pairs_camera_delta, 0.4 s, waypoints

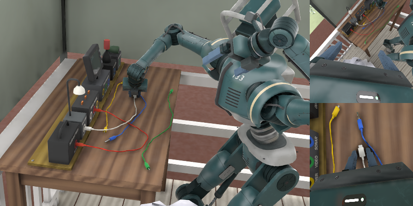R -97 -40 2027, -7 45 89, 100 7 4, 28. L 190 -103 1187, -58 32 75, 81 22 54, 110. Base. Camera 1747, 7 -88 -46

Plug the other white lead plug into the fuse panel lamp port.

R: position x=+0 y=-1 z=-1 rotation rx=-0.4 ry=-0.2 rz=+0.3 grip=-28 | L: position x=+0 y=+0 z=+0
